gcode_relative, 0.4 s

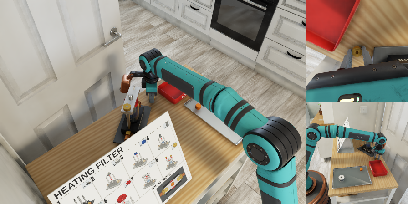R 872 154 17, 0 0 -100, -89 46 0, 29. Camera 154 507 893, 59 -30 -75, -45 -89 0

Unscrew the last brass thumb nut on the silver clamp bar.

G91 G1 X0.0 Y0.2 Z6.9 A0.0 B0.0 C0.0 S42.0
